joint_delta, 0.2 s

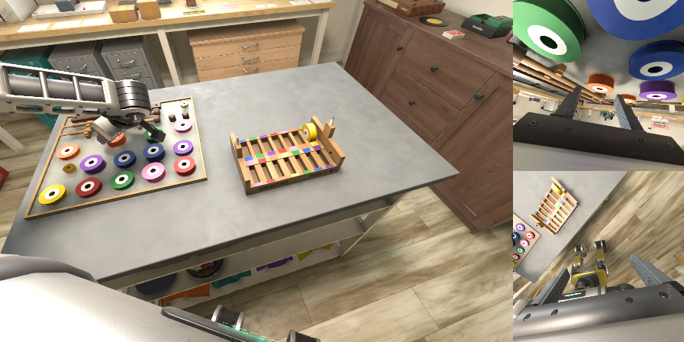R joints 163 32 -116 89 -31 110 -127, 302 -159 474, 0 0 -100, 0 -100 0, 110. L joints 97 66 -125 102 -135 88 -52, 427 510 46, 12 73 -67, -99 16 0, 60. Torso joints 426. Base. Head 16 52. Camera 112 21 432, 59 17 -79, 27 -96 0

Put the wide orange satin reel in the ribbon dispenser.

L480493497486492482513500 B500500500 E499499
